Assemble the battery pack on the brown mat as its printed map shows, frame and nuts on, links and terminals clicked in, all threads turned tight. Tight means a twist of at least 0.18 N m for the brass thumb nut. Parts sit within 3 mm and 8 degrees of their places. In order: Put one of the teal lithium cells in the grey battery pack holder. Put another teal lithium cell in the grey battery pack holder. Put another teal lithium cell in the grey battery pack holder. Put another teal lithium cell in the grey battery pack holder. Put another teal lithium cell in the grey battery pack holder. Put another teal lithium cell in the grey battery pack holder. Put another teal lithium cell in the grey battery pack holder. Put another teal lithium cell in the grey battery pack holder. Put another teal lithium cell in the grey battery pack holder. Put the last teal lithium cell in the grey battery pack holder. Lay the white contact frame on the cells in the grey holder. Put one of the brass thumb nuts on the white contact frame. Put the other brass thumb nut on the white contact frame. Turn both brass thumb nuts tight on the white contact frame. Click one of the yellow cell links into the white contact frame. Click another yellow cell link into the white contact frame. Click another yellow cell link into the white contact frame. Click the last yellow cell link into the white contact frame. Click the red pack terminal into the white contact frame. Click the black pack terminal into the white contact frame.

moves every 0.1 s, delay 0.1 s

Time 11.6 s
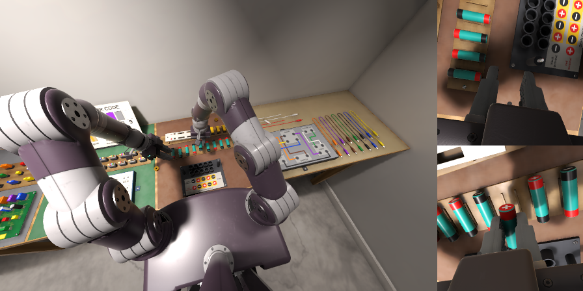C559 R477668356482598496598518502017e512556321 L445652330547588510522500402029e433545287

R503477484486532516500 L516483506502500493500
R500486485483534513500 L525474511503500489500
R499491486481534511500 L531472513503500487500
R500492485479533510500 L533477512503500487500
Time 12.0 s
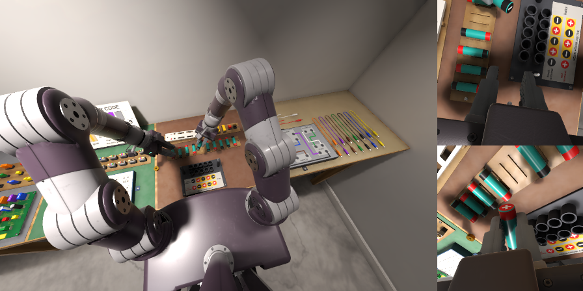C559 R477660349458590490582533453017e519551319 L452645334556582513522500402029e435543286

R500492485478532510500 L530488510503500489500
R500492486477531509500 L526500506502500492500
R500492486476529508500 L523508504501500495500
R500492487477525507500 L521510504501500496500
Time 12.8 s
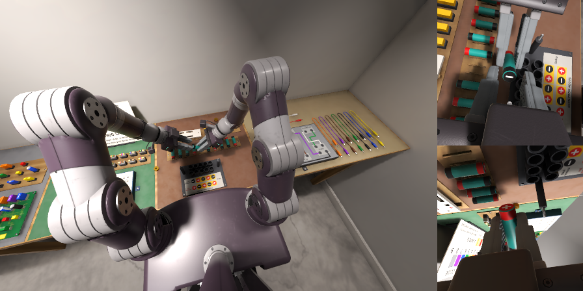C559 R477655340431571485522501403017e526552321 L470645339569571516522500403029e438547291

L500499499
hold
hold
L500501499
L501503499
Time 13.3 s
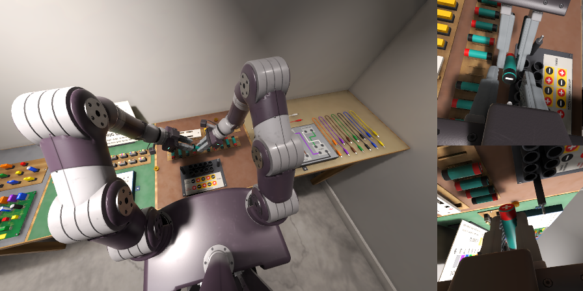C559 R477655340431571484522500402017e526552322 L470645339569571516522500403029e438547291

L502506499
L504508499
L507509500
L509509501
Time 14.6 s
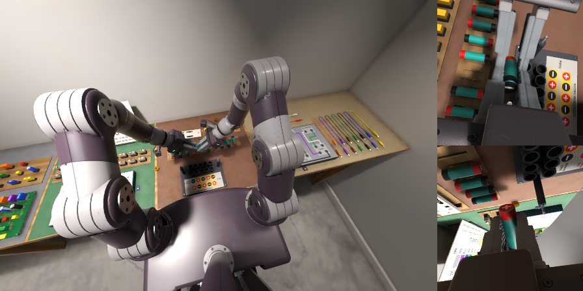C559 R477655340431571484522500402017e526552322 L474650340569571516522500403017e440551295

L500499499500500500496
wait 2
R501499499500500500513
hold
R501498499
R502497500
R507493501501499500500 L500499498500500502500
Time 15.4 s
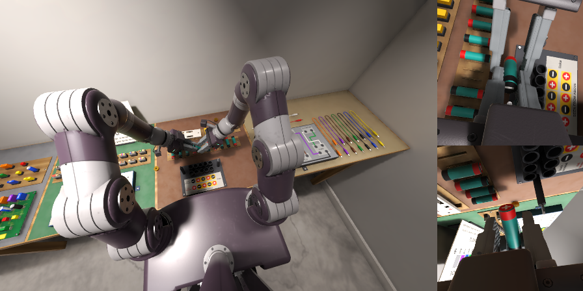C559 R477655340431571484522500402030e526551321 L474650340569571516522500403017e440550295

R512489503503498500500 L499500496499500505500
R515491507508493499500 L497501491497501512500
R515496511514486497500 L493502487495501519500
R512504514520479496500 L490502484494500526500
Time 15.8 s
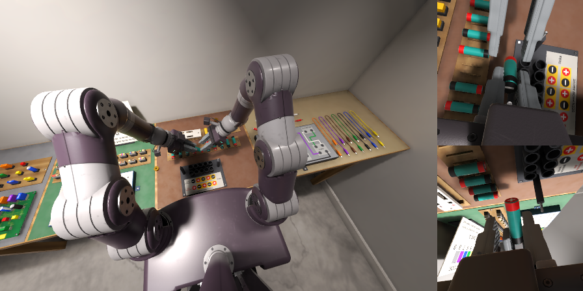C559 R482652343433573485529507404030e529549319 L472651338561578514522500402017e443547292

R509511516523473495500 L488502482493500529500
R508515518524470494500 L489501484494500527500
R508515519524469493500 L490501487495500523500
R507514517523469493500 L492500489496500519500
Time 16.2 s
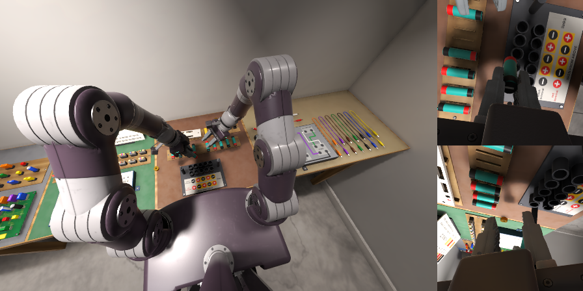C559 R486656350444582486563531429030e527551322 L468652331528596506522500403017e450541286

R505514516522468492500 L493500490496501516500
R502514514520468488500 L495503491497500513500
R499514513518469485500 L496508493498500510500
R496514512516469483500 L497515496499500507500
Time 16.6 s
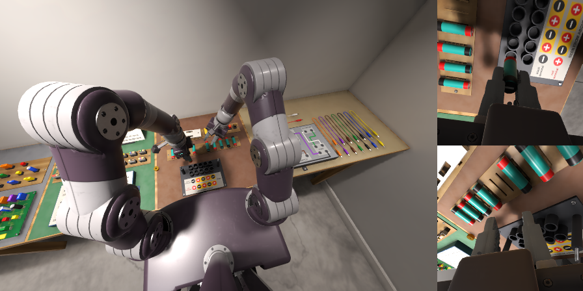C559 R487663357462592491591535476030e522554324 L465653328506600502522500403017e454541286

R495514511514470481500 L498521497499500504500
R495517509510475481500 L499522498499500502500
R495519507507483483500 L499519499500500501500
R496518504505490488500 L500512499500500501500
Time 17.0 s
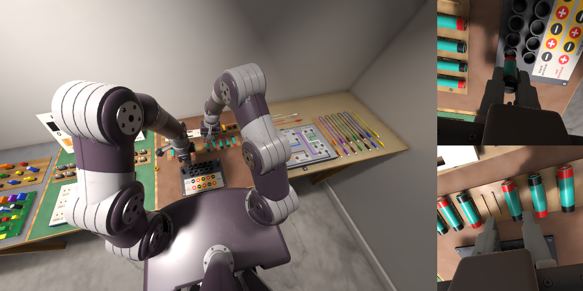C559 R486670361490599497598510518030e511560325 L465662327501600500522500402017e457545292

R498514502503496492500 L500505499
R500507500 L501501498
R501502499
hold
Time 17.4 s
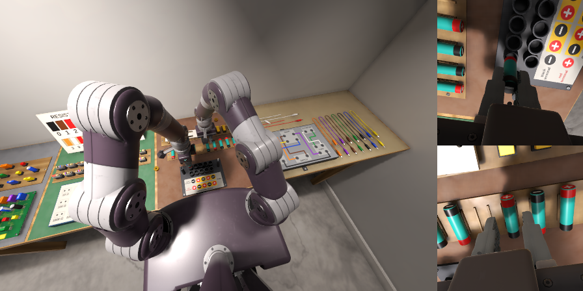C559 R485675363500600500597500524030e507563325 L465664327500600500522500402017e458546294

hold
hold
R500501499 L500501499
R500502499 L500503499501500501500
R500504499 L500504499
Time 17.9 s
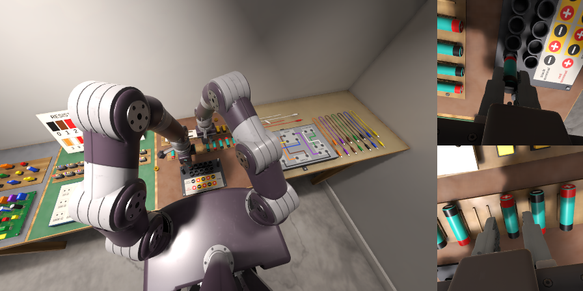C559 R485675362500600500597500524030e507563326 L465665327500600500522500402017e458547294

R500504499500501500500 L501504499
R500505499 L501504499
R500505499 L500504499
R500505498 L500505499
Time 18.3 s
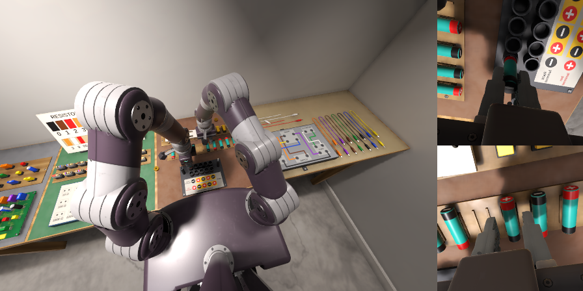C559 R485677362500600500597500523030e507565327 L465667327499600501522501402017e458548295

R500504498 L500505499
R500504499 L500504499
R500504500 L500504499
R501505499 L501505499
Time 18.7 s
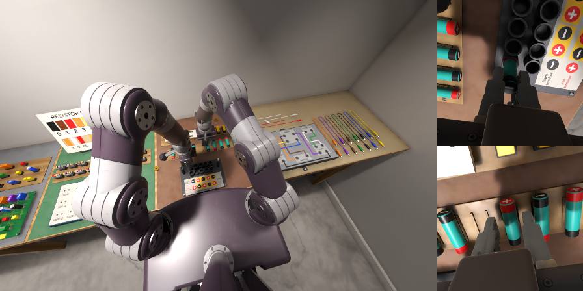C559 R484680362500600500597500523030e506566327 L465669327499600501522501402017e459549297

R501505499 L501505499
R500505499 L500504499
R500504499 L500504499
R500504499 L500503499
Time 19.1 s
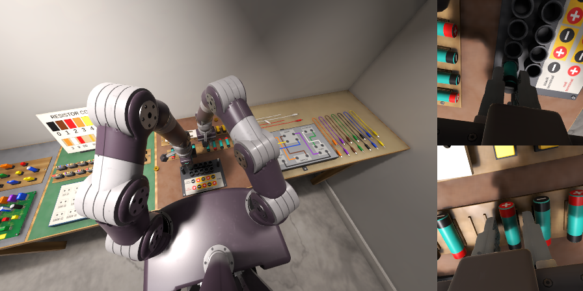C559 R485682362500600500597500523030e505568328 L465672327499600501522501402017e459551299

R500503499
hold
R500500499
hold
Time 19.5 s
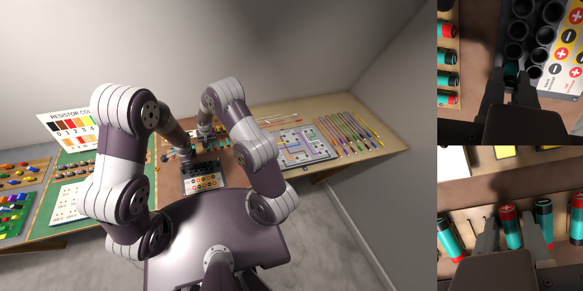C559 R484683362500600500597500523030e505569329 L465672327499600501522501402017e459551299

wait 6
R500499499500500500484 L500500499500500500510
L500499500500500500508
hold
hold
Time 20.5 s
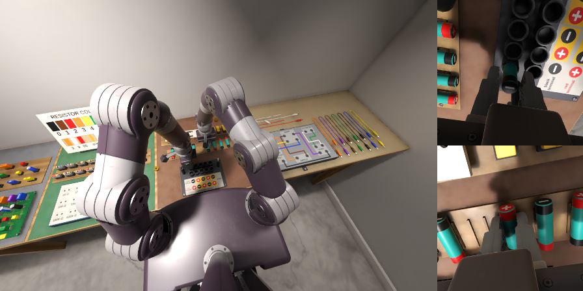C559 R484683362500600500597500523017e505569329 L465672327499600501522501402025e459551299

R500497499500500500496 L500497499
R500495499 L500493499
R500487497500502502500 L499483499501500499500
R500479495499505504500 L498472501501500497500
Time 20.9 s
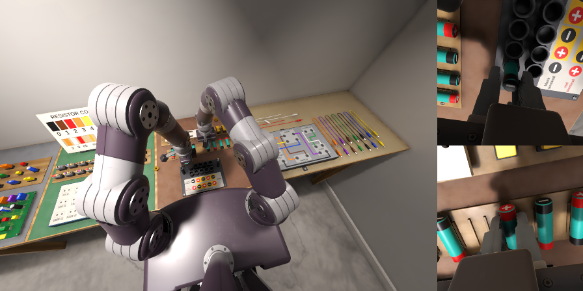C559 R484682362500600500597500523017e506567328 L465670327500600501522501402025e458549297

R499468490497511510500 L494461505502500491500
R499461485494517516500 L490455508503500484500
R498461482491524519500 L486455512505500476500
R497466481488529520500 L486457515506500469500
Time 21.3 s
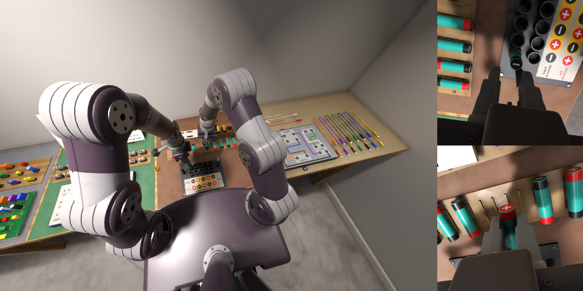C559 R484669358483598497598517504017e515555322 L461654329516599504522501403025e448540285

R495476482485531517500 L489464516507500469500
R493484483483533514500 L494473515507500473500
R493490484481533511500 L503487510505500481500
R494492484480533510500 L510498506503500487500
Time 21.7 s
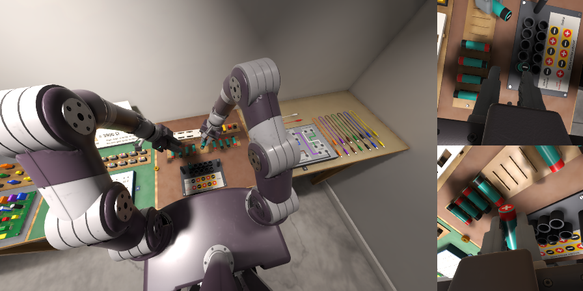C559 R482660351458590491583534456017e522551319 L458641336553584512522500402025e439541285

R494493484479532509500 L515504504502500491500
R494492484478531509500 L516506503502499493500
R494492485476529508500 L515507502502500494500
R494492485476526508500 L515507502501500494500
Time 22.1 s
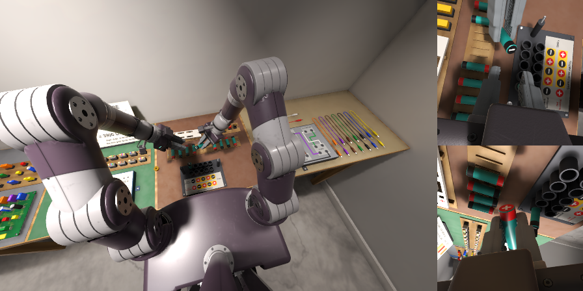C559 R479657345442580487549522416017e524551320 L463643338563576515522500403025e438544289

R495494488480520507500 L515508502501500494500
R497495491486515505500 L515509502501500495500
R498497495492508502500 L515510502
L514511502
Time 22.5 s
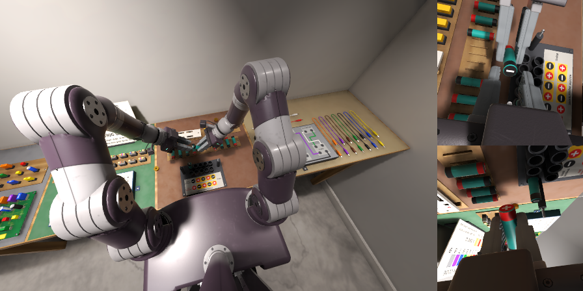C559 R477655340431571485523501403017e526552321 L470647339569571515522500402025e438548294

L511510501
L507506501
L503503500
hold
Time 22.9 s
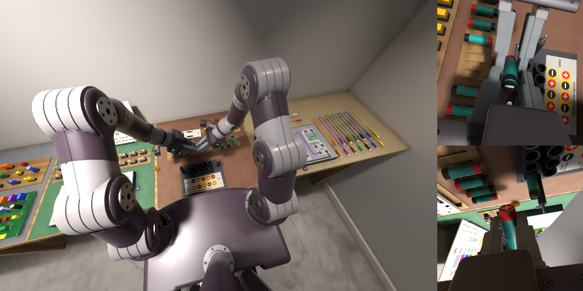C559 R477655340431571484522500402017e526552321 L474650340569571515522500402025e440550296

hold
hold
L500498499
hold
L500498499
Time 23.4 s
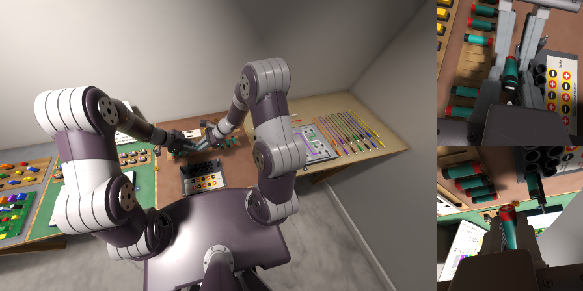C559 R477655340431571484522500402017e526552321 L474650340569571516522500402025e440550296

L500498499
L500498499
hold
hold
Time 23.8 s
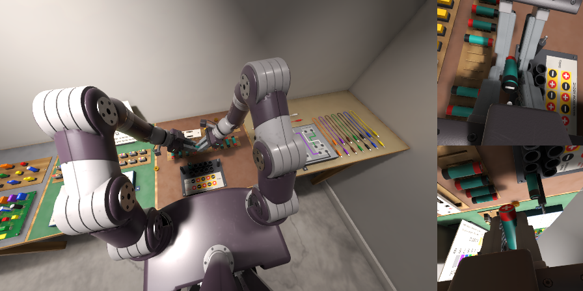C559 R477655340431571484522500402017e526552321 L473650340569571516522500402025e440550296

L500499499500500500489
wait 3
L500499499500500500496
hold
hold
R500499498500500500513
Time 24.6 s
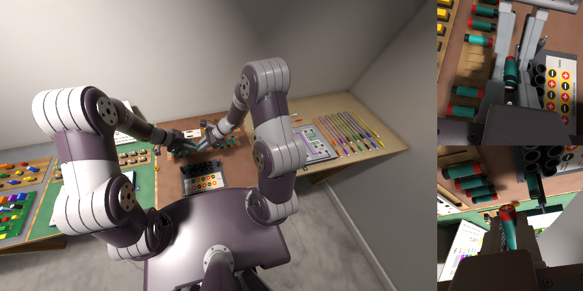C559 R477655340431571484522500402017e526552321 L473650340569571515522500402017e440550296

hold
R501499499
R503497500
R507493501501499500500 L501499498500500502500
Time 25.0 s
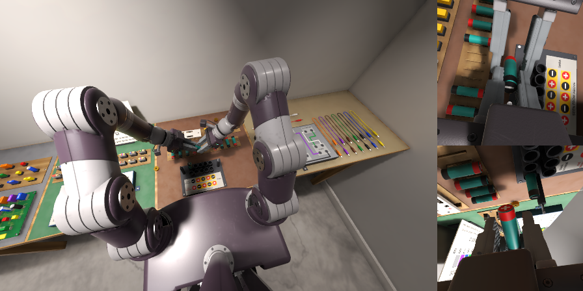C559 R477655340431571484522500402030e526551321 L473650340569571515522500402017e440550296

R512489503502498500500 L501500495499500504500
R517491507507493499500 L501501488498500511500
R519496511513487497500 L501503481496500519500
R518504515520480496500 L501503475494500526500
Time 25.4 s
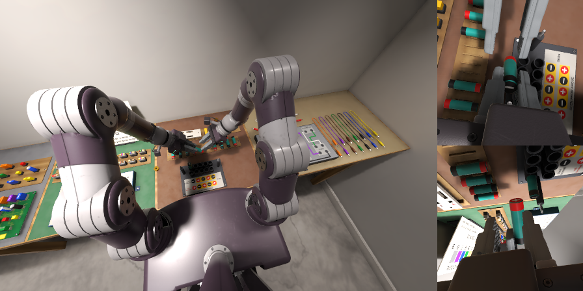C559 R483652343434574485532509406030e530549319 L474651336557581513522500403017e444546291

R517510519524474495500 L500503472493500528500
R517515520524471494500 L499502475493500527500
R516515520523470493500 L499501479494500523500
R515515519523469492500 L499501483496500519500
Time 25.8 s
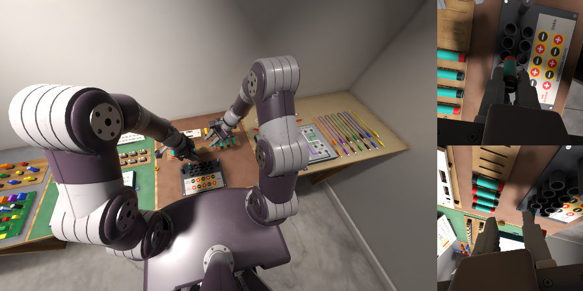C559 R490657352446583487566533433030e530552322 L473652326524597505523500403017e453539283

R513514518522468491500 L499501485497501515500
R509514516519469488500 L499503487497501512500
R506514515517469485500 L499507490497500510500
R502514513516469482500 L499514493498499507500
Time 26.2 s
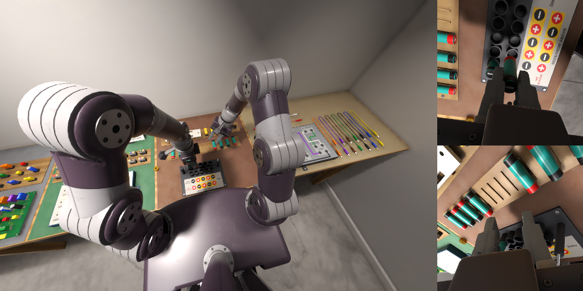C559 R494663359465593491592532480030e526554324 L473654321505600501522500402017e458539283

R501515511514471481500 L499520496499500504500
R499517510510476481500 L499522498500500502500
R499519508507482483500 L500520499500500502500
R499518505504490488500 L500513499
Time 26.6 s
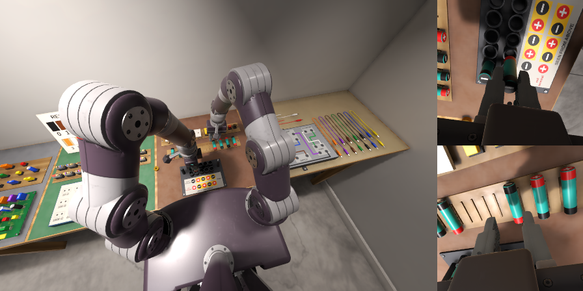C559 R495671364493600498598507518030e516559326 L473663320501600500522500403017e462544289

R500514502503496492500 L500507499
R500507500
hold
hold
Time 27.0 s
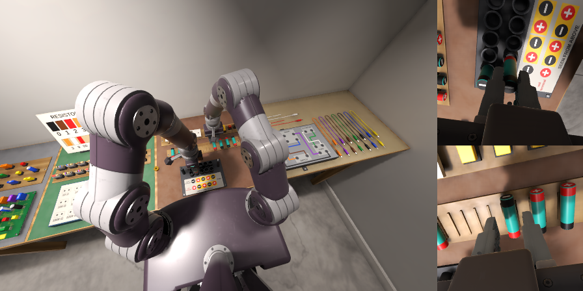C559 R494675365500600501598500522030e513562327 L473665320500600500522500403017e462545291

hold
hold
R500501499 L500501499
R500503499 L501503498500500501500
R500504499500499500500 L501504498
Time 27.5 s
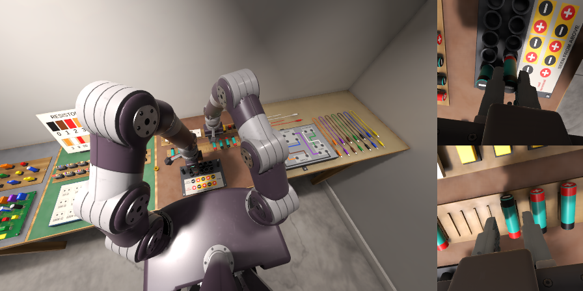C559 R494675365500600500598500521030e513562327 L473665320500600500522500403017e463545292

R500504499 L501504499
R500504499 L500504500
R500504499 L500504499
R500505499 L500505499
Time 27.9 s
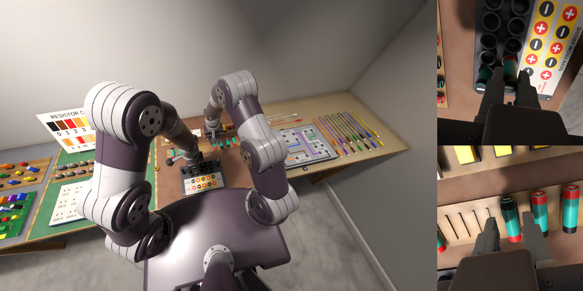C559 R494677365500600500597500522030e512564328 L473667320499600500522500403017e464547293

R500505498 L500505499
R500505498 L500505499
R500504499 L500504499
R500504500 L500504499
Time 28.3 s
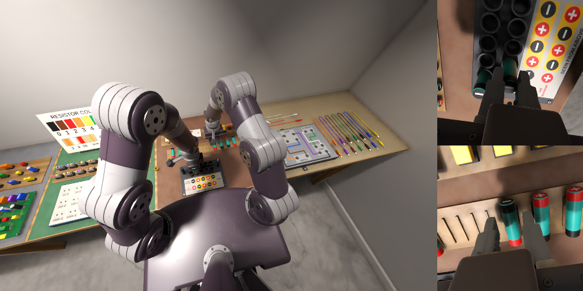C559 R494680364500600500598500522030e512565329 L473670320499600500522500403017e464548295

R500505499 L500505499
R500505499 L500505499
R500504499 L500504499
R500504499
